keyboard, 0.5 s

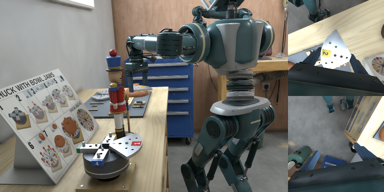R 341 121 1606, 0 100 0, -89 0 -45, 110. L -41 262 1123, 0 100 -1, -63 -1 -77, 88. Base. Camera 403, -1 26 97, 100 6 0

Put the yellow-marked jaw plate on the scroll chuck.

L> x10 B -125 -9 13.6
